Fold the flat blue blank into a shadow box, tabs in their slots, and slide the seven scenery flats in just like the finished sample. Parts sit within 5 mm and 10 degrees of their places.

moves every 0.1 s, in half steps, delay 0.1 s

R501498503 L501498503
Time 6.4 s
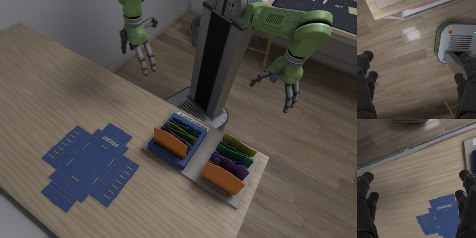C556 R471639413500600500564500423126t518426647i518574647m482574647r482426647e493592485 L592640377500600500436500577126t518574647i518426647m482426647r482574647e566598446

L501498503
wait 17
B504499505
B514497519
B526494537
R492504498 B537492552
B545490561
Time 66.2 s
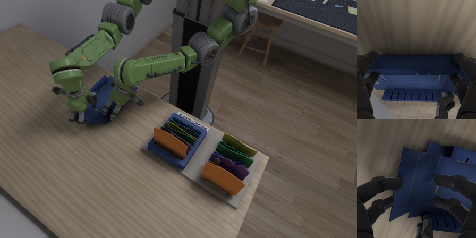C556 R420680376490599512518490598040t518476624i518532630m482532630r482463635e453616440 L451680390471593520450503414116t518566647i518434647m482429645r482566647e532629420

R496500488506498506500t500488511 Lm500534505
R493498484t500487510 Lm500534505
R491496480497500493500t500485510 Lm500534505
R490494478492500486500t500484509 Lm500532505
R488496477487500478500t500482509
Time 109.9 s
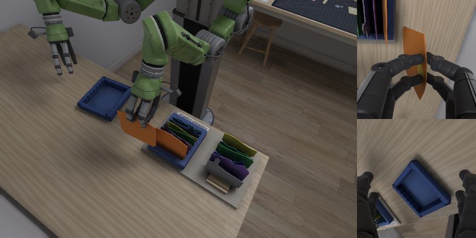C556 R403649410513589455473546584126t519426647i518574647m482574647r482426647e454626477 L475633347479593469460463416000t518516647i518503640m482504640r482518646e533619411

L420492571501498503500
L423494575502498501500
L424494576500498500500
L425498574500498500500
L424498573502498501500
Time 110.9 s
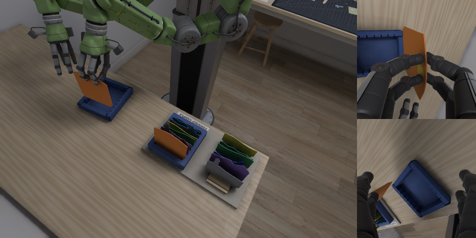C556 R403649410513589455473546584126t519426647i518574647m482574647r482426647e454625477 L436635384481593468464463414000t518516647i518503640m482504640r482518646e512616423

L474544529
L492530514
hold
Rr500498499 L504500500t500501500r500497500
Lr500497501
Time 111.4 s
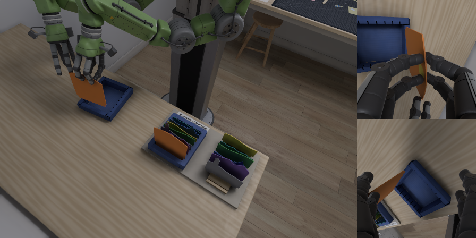C556 R403649410513589455473546584126t519426647i518574647m482574647r482428647e454625477 L432642388480593468464463414000t518517647i518503640m482505639r482519646e511619424

Rr500497499
Rr500497499 Lt500498499
Lt500496499m500502498r500494498
Rr500498499 L505498499t500494499m500503498r500493498
hold
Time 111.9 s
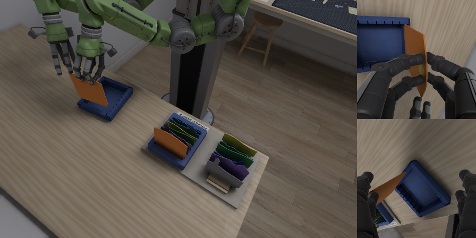C556 R403649410513588455473547584126t519426647i518574647m482574647r482426647e454625477 L432642388480593468464463414000t518517647i518503639m482506638r482519648e511619424

hold
Rr500499500 Lt500500499r500496498
Rr500501501 Lr500495498
L503486502r500494498
Rr500501500 L504466505t500498498r500493498
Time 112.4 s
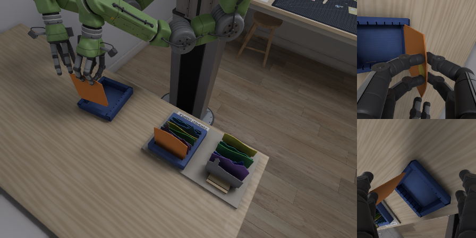C556 R403649410513588455473547584126t519426647i518574647m482574647r482426647e454625477 L432640388480593468464463414000t518518647i518504639m482507638r482519647e511619424

L506464513501504498500t500496499
L511482528503508499500t500494499
L511514521504510500500
Rr500498499 L501544494504510500500t500499501
Rr500496499 L496556479m500502499r500493498
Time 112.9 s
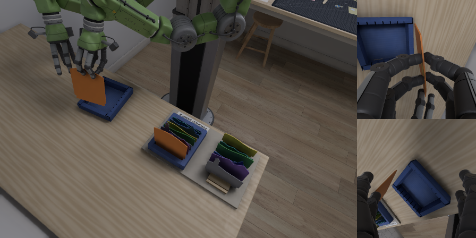C556 R403649410513588455473547584126t519426647i518574647m482574647r482430648e454625477 L433641391479594472458465416000t519516647i518502640m482507638r482521648e512619424

Rr500494498 L498552485
L501542494500502500500t500499498m500503498
Rr500499500 L503530499i500502499
L503516502r500495498
L503506502
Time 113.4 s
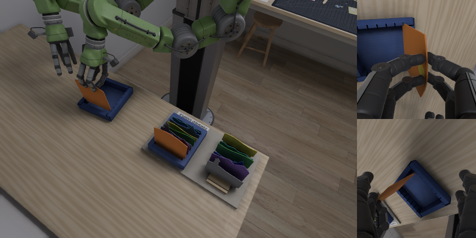C556 R403649410513589455473547584126t519426647i518574647m482574647r482425647e454625477 L432651388479594472457466416000t519518646i518505639m482507638r482519648e514624424

Rr500501500
hold
hold
L504496500500496504500
L505496503499494506500
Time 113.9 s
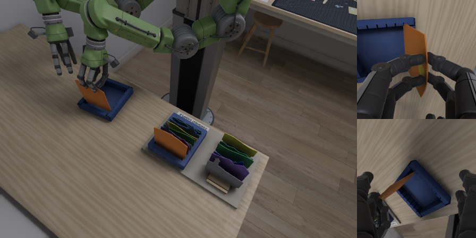C556 R403650410513589455473546584126t519426647i518574647m482574647r482426647e454625477 L433651388478594472458465416000t519518646i518505639m482507638r482519647e514625424

L505498503500496504500
L503498502499498502500
L503498499
hold
L503500499
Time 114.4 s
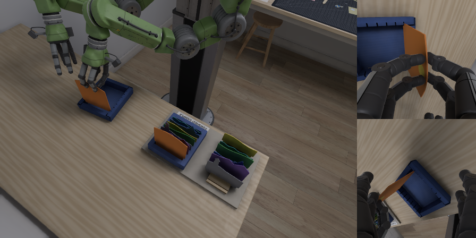C556 R403649410513589455473547584126t519426647i518574647m482574647r482426647e454625477 L433651389477593471461464415000t519518646i518505639m482507638r482519647e515626424

L503506502
L503510502
L502508501
hold
hold
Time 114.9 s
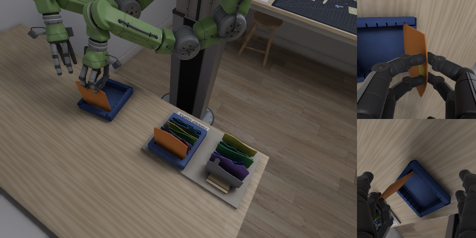C556 R403649410513589455473547584126t519426647i518574647m482574647r482426647e454625477 L433653389477593471461464415000t519518646i518505639m482507638r482519647e515627425

hold
L504508500
L504518500
L504518500
L502510501
hold
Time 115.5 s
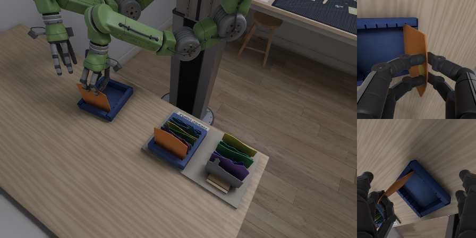C556 R403649410513589455473547584126t519426647i518574647m482574647r482426647e454625477 L433656389477593471461464415000t519518646i518505639m482507638r482519647e516628425

hold
hold
Lt500503500i500494503m500494503r500501499
Lt500504500r500503499
Li500494503m500494503
Lt500500501i500496503m500495503r500501500
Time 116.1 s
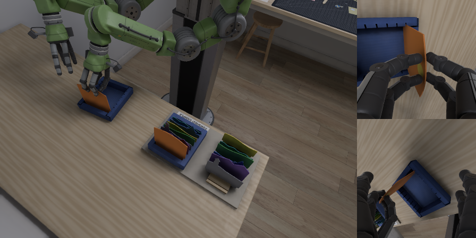C556 R403649410513589455473547584126t519426647i518574647m482574647r482426647e454625477 L433656389477593471461464415007t519522646i518499642m482501641r482522647e516628425

Lt500498500i500497502m500496503r500499500
Li500497502m500496502r500498500
Li500497502m500496502
Li500497502m500496502
Li500497502m500497502
Lm500498502
Li500498501m500498501
Lm500498501
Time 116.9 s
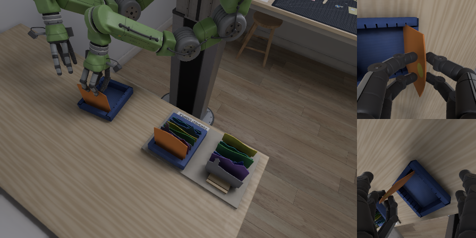C556 R403649410513589455473547584126t519426647i518574647m482574647r482426647e454625477 L433656389477593471461464415011t519520646i518493646m482493646r482520646e516628425

L505494499m500498501
L511470493m500499501
L520446482
L541440462
L561446441
L574460427499500497500
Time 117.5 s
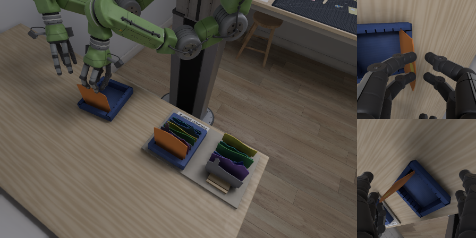C556 R403650410513588455473547584126t519426647i518574647m482574647r482426647e454625477 L439646382477593471461464415011t519520646i518492646m482492647r482520646e519624422

L577470422498502496500
L578480421496502495500
L579484422
L578488423498500496500
L578490423496502495500
